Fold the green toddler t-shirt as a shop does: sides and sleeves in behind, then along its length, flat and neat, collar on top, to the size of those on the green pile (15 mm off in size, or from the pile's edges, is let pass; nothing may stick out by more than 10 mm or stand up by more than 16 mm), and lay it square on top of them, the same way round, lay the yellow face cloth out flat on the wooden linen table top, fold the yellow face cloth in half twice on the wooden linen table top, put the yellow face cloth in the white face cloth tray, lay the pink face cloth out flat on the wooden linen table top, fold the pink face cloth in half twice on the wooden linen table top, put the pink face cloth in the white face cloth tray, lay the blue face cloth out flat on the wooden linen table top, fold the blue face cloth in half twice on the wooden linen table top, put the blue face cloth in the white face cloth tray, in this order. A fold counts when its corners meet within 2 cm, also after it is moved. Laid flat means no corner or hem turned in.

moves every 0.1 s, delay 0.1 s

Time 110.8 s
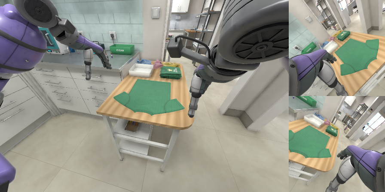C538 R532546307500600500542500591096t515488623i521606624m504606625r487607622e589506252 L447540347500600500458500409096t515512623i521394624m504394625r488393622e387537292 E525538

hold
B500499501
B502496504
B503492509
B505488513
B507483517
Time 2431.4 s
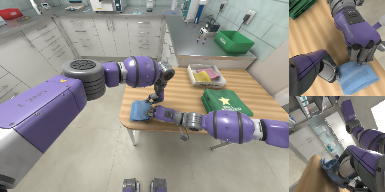C551 R499615311437566541428431500000t514539623i516558624m507544563r489543556e602560264 L500615332431572500428431500000t516463624i516444624m507455563r490456556e452545302 E500552

R496491500500500491500 L496492500500500491500
R496491500500500491500 L496492500499500492500
R496492500500500492500t502512496 L496493500499500492500
R499497499500500493500i502488496 L498497501500500493500
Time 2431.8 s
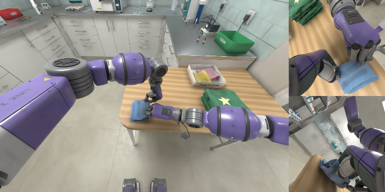C551 R498612312446573541420441500000t514539623i516557624m507544563r489543556e603557265 L498612332440580500420440500000t515462624i516444624m507455563r490456556e443544303 E500552

R502503499500500494500 L501503501500500494500
R504506500500500495500 L503506500500500495500
R504506500500499495500t502513495i502487495 L503506500500500495500
R503506500500500495500 L503506500500500495500
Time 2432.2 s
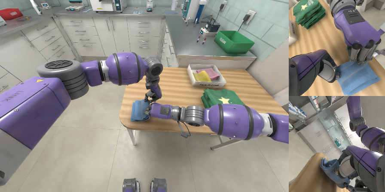C551 R499613312453578542414449500000t514539623i516557625m507544563r489543556e603556266 L499613332449586500414449500000t515462623i516443625m507455563r490456556e438546302 E500552

R503505500500500496500 L504506500500500496500
R503506499499500497500 L504506500500500497500
R504506500 L504506500
R504507500 L504506500
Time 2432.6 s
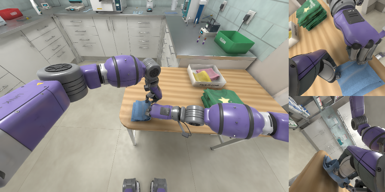C551 R500615312457580541412453500000t515539623i516556625m507544563r489543556e603555266 L500615332453588500412453501000t515462623i516443625m507455563r490456556e438547301 E500552

R504506500 L503506500
L502504500
hold
hold
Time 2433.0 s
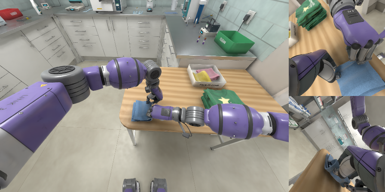C551 R502617312457581541412453500000t515539623i516556625m507544563r489543556e603555266 L502617332453588500412453501000t515462623i516443625m507455563r490456556e439549301 E500552

R500501500 L500501500
R501502500 L501502500
R502502500 L502502500
R502501500t502513496 L502501500i502513495
R503501500t502509497i502491497m500500502r501499502 L502501501t501491497i502509497m500500502r500501502
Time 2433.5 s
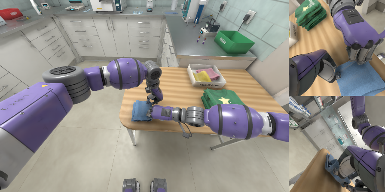C551 R502618312457581541412453500000t515539623i516556625m507544563r489543556e603555266 L502618331453588500412453501000t515462623i516443625m507455563r490456556e440549301 E500552

R503501500t501500500i500499500m499499507r501499505 L503501501t500499500i500502500m500500504r500503506
R503501500t500495501i499504501r501497507 L503501500t500505501i500497501m500502508r500501507
R502501500t500494501i499504501m499500508r500498507 L503501500t499506501i499496501m500501509r500502507
R502501500t500492500i499506500r500499505 L502501500t499507500i499494500r500501505
